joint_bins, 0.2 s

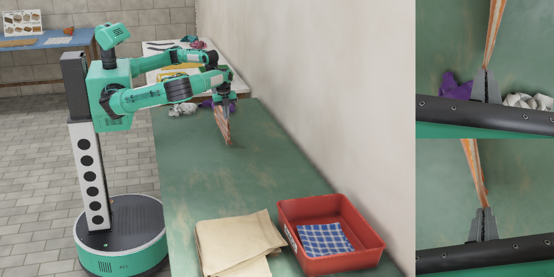R joints 118 43 -115 103 -76 78 -34, 598 -226 185, 9 -1 -100, 100 -2 9, 2. L joints 93 32 -81 99 89 -98 -25, 603 120 184, 9 0 -100, -100 3 -9, 2. Torso joints 550. Base. Camera 226 -1994 968, 14 88 -45, 99 -17 -3

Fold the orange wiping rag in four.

128 128 128 128 129 129 128 0 128 128 128 128 130 127 129 0 128 128 128 128
